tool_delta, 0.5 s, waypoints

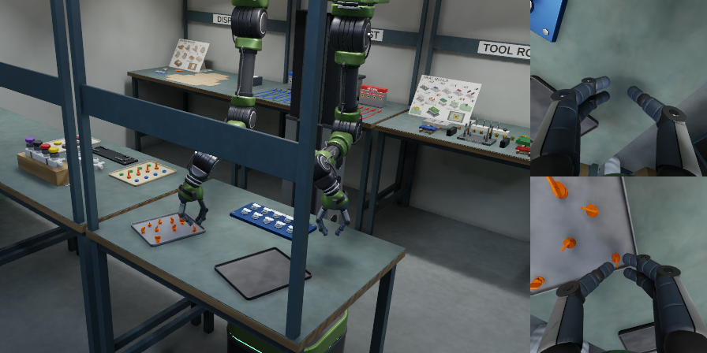R -223 857 1686, 10 99 5, 90 -11 43, 12, tips 0 -15 145, 12 14 147, -12 14 147. L 262 816 1567, 0 100 0, 98 0 -17, 24, tips 0 21 145, 12 -20 147, -12 -20 146. Base. Camera 1727, 2 37 93, 100 -4 0

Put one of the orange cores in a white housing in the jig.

R500498515500500500501t500500500i500500500m500500500 L500500500500501501499t500499500i500499500m500500500 B500500500
